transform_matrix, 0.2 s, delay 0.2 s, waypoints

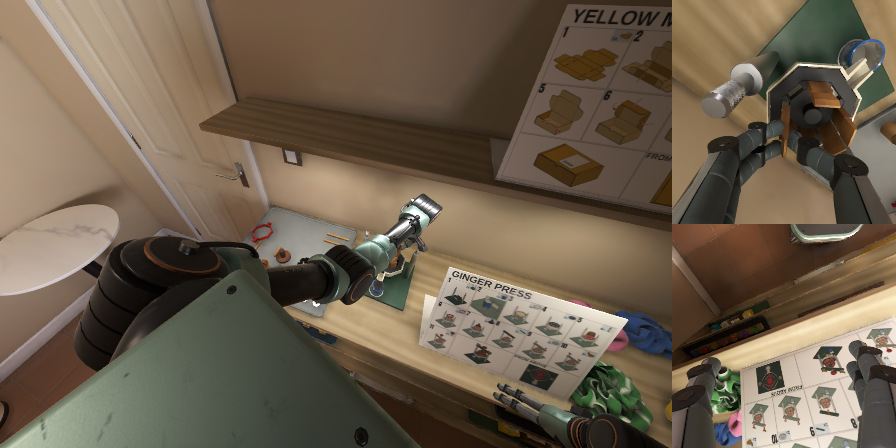R 420 -271 1035, 25 0 -97, 0 100 0, 126, tips 0 -75 146, 12 74 147, -12 74 147. L 650 212 1023, 11 18 -98, -89 46 -2, 0, tips 0 10 145, 12 -7 146, -12 -8 146. Base. Head 41 48. Camera 113 51 1705, 50 44 -74, 66 -75 0
right matrix: -0.967 0.001 0.253 0.420 0.001 1.000 0.002 -0.271 -0.253 0.002 -0.967 1.035; gripper: 0.126; thumb: 0.000 -0.075 0.146; index: 0.012 0.074 0.147; middle: -0.012 0.074 0.147
left matrix: -0.445 -0.888 0.113 0.650 -0.870 0.459 0.179 0.212 -0.211 -0.019 -0.977 1.023; gripper: 0.000; thumb: 0.000 0.010 0.145; index: 0.012 -0.007 0.146; middle: -0.012 -0.008 0.146
base: 0.000 0.000 0.000
head: 0.723 0.836

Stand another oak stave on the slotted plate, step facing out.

right matrix: -0.967 0.001 0.253 0.420 0.001 1.000 0.001 -0.271 -0.253 0.002 -0.967 1.035
left matrix: -0.444 -0.888 0.115 0.650 -0.871 0.459 0.178 0.211 -0.211 -0.021 -0.977 1.020; thumb: 0.000 -0.010 0.134; index: 0.012 0.009 0.139; middle: -0.012 0.007 0.140
base: 0.000 0.000 0.001
head: 0.721 0.837
